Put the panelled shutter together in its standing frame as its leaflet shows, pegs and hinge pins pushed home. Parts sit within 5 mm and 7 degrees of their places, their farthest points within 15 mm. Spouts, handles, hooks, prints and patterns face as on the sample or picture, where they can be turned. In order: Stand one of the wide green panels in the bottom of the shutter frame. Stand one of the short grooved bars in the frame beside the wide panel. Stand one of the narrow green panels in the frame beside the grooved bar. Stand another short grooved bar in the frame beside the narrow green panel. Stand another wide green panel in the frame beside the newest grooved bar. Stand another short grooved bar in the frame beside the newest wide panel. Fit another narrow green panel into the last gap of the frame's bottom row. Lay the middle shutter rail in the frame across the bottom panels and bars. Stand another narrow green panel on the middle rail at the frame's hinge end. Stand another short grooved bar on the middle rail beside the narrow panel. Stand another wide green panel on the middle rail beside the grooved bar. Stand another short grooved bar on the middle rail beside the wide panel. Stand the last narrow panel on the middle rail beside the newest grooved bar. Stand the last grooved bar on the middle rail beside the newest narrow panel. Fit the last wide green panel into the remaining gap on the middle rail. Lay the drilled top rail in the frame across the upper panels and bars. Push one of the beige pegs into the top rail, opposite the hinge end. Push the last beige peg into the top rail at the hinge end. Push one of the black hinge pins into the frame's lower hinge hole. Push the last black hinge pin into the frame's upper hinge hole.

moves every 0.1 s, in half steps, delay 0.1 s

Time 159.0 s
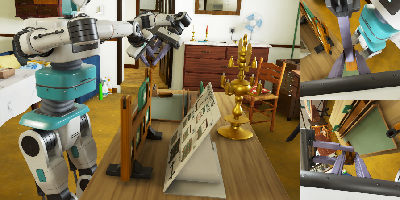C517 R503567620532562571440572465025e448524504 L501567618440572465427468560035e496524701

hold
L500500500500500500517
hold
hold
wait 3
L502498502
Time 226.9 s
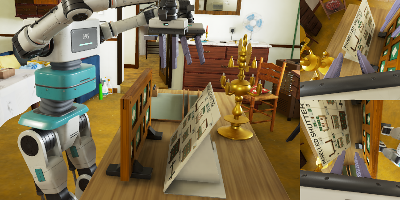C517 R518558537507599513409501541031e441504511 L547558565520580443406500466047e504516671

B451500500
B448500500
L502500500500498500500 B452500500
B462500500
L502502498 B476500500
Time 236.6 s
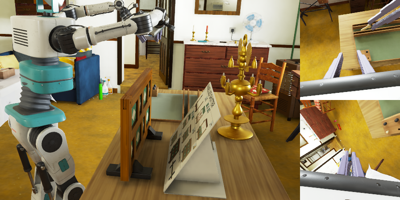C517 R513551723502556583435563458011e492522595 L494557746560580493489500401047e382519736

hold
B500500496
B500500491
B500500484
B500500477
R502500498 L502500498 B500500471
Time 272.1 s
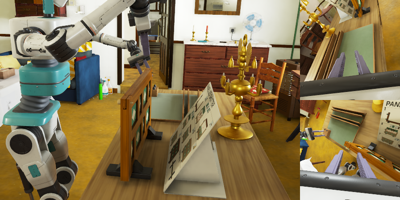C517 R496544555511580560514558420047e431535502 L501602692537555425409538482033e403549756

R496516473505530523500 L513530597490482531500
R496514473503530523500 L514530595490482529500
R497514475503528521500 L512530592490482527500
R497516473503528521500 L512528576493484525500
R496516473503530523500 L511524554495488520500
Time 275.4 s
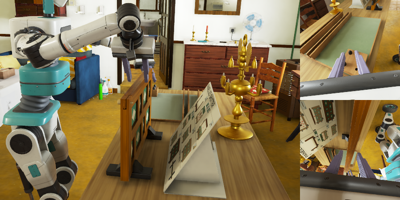C517 R491565518509579560401500515047e417539493 L507614721533558425408501460033e415555750

hold
hold
R499512504 L506510487
R501526508 L514520474500500502500
R502534514500500502500 L517528464
R503534521 L517530462
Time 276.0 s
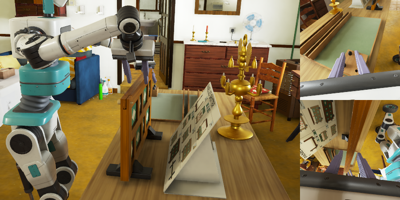C517 R491567519509579560401501515047e416540493 L508616718532558425408500460033e417556749

R503528521 L512524467
R502522516 L509516479
R501512510 L506508489
hold
R500500500
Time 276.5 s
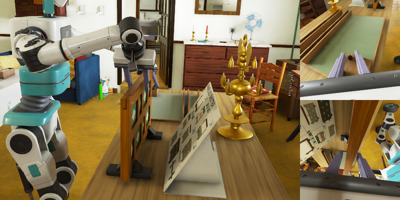C517 R492574523509580560401500515047e415543492 L511622711532558425408500460033e420559747

R500500500500500500460 L500500502500502500467
R500500500500500500460
R500500500500500500460
R500500500500500500461
hold
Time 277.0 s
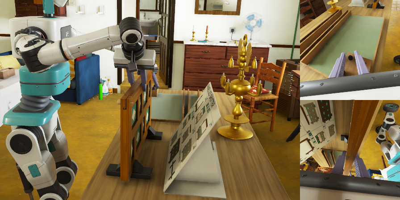C517 R492574523509580560401500515026e414543492 L511622711532558425408500461020e420559747

hold
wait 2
L500496500
L500482500
L500468500
L500456500
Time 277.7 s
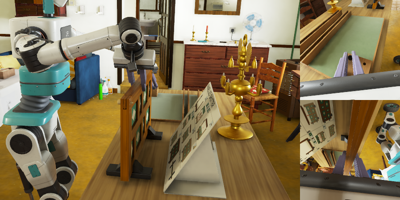C517 R492574523509580560401500515025e414543492 L511620711532558425408500461014e420558747

L499450494
L497456475500502500500
L496466451500506500500
L494478423500510500500
L493486402498514500500e511492493
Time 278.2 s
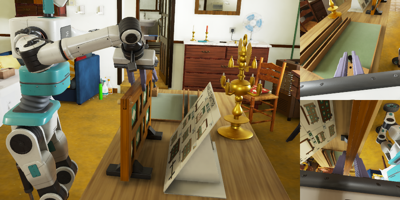C517 R492574523509580560401500515025e414543492 L511609706530559425407500463014e417553750

L492488392498514500500e522492489
L492488392500514500500
R500502500 L490488392500514500500
R500504500 L490488392500514500500
L490488392500514500500
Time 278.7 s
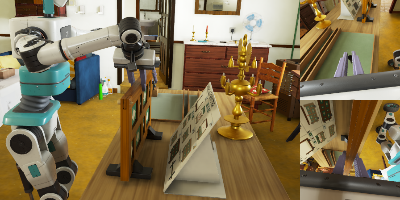C517 R492574523509580560401500515025e414543492 L509605677520558421403500475014e423552746

R500506498 L492488392498514500500
R500508498 L492490392498514500500e545494462
L492490392500514500500e546490458
L492488392500514500500
L492488394500514500500
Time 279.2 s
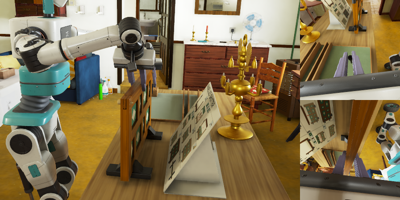C517 R492574523509580560401500515025e414543492 L506602647509558419401500489014e435551737

L492488394500512500500
L492488392500512500500
L492488392500514500500
L494488392500514500500
L492488392500514498500
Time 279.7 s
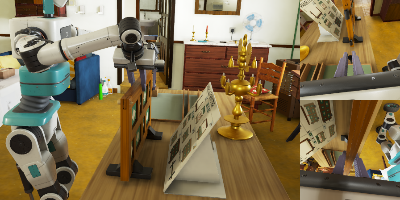C517 R492574523509580560401500515025e414543492 L504599617498558419400499502014e448551719

L492490394500512498500
L493494402500510500500e525494415
L493500414498510500500e519498420
L494508439
L497514463
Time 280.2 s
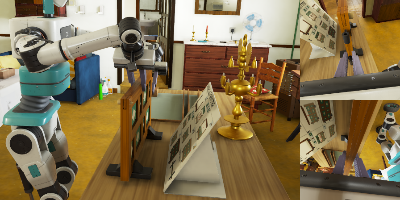C517 R492574523509580560401500515025e414543492 L502597590488558420401500515014e456551695

L500510484
L499504492
hold
hold
L498510498
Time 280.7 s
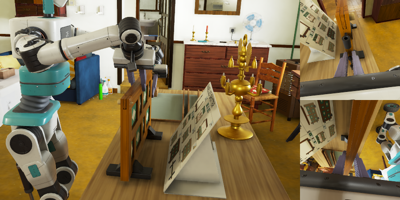C517 R492574523509580560401500515025e414543492 L501599585488558419401500515014e456552692

L498518502502500500500
L499522504
L502520502
L502522502
L502526502502500500500
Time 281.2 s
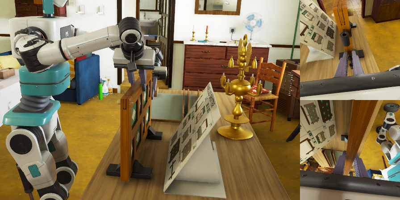C517 R492574523509580560401500515025e414543492 L501601586488558419401500515014e456553692

L502528502
hold
hold
L502518502
L502508502
L502498502
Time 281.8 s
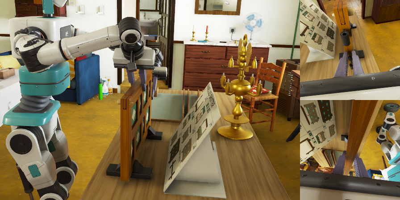C517 R492574523509580560401500515025e414543492 L501601586488557419401500515014e456554692

L502488502
hold
hold
L502500500
hold
hold
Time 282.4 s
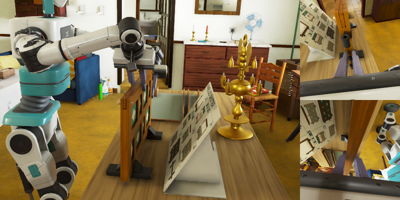C517 R492574523509580560401500515025e414543492 L501599586488558420401500515014e456552692

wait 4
L504504503498500502500
L503510504494500501500
L501514504492500501500
L500518502
L502518500
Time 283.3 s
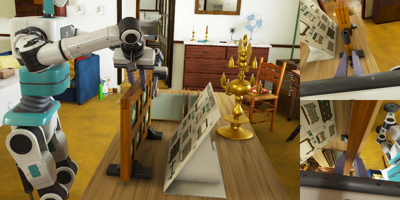C517 R492574523509580560401500515025e414543492 L501601587488555418401500515014e455555693

L500516498
L500514498
hold
hold
R500510498 L500520500
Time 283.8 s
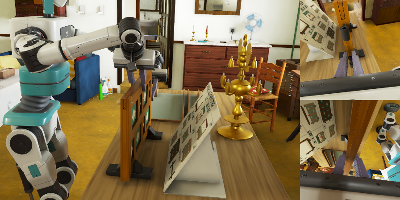C517 R492574523509580560401500515025e414543492 L502603587488554417401500515014e455557693

L500530500
L500536500
L500538500
L500536500
R500512498 L500534500
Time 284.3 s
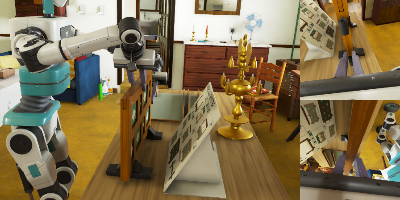C517 R492574523509580560401500515025e414543492 L502607587488554417401500515014e455559693

L500532502
L500528502
R498514498 L499526504
L499532504
R498516498 L499538506
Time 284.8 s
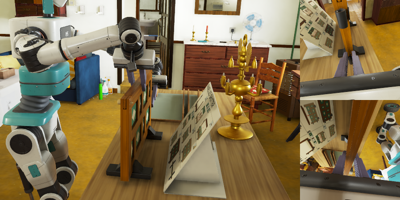C517 R492574523510580560401500515025e414543492 L502610587488553416401500515014e454562692

L499544506
R498518498 L499548508
L499552508
R498520498 L499554510
L499554510
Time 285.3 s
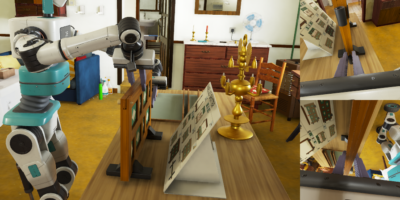C517 R492574523510580560401501515025e414543492 L501611587488551415401501514014e454563692

L499556510
hold
hold
R500514498 L499540508
R500508498 L501526506
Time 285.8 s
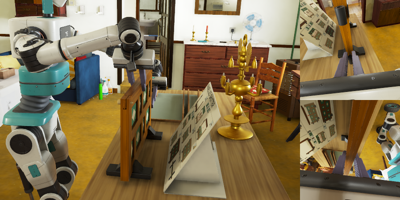C517 R492574523510580560401501515025e414543492 L501611587488550414401501515014e453564692

R500504500 L503514504
R500500500 L504506503510500501519
L504502503506500501500
hold
hold
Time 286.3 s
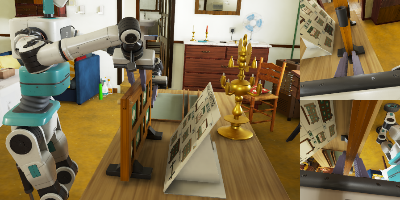C517 R492574523510580560401500515025e414543492 L502611587487554417401499515023e454562691

hold
hold
L500500502
L502490512
L504478527
